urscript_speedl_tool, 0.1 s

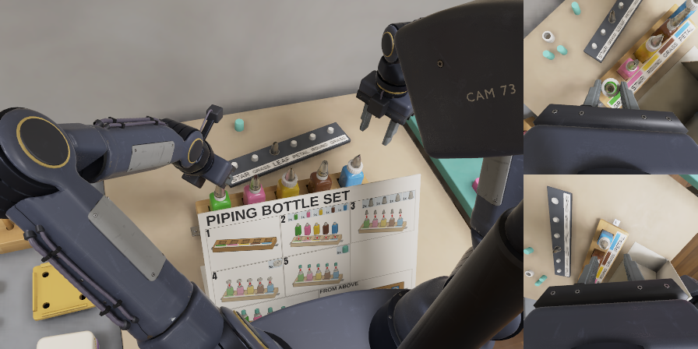R 279 719 704, 0 100 0, 73 0 -68, 47. L -46 782 626, 28 87 41, 83 -1 -55, 34. Base. Camera 951, 4 78 63, 100 -5 0

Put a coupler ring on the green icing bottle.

speedl(in_tool([0.000, 0.000, 0.000, 0.00, 0.00, 0.00]), a=5) # right
rq_move(146) # right
speedl(in_tool([-0.023, 0.001, 0.026, 0.00, 0.00, 0.00]), a=5) # left
rq_move(255) # left
set_base([0.000, 0.000, 0.00])
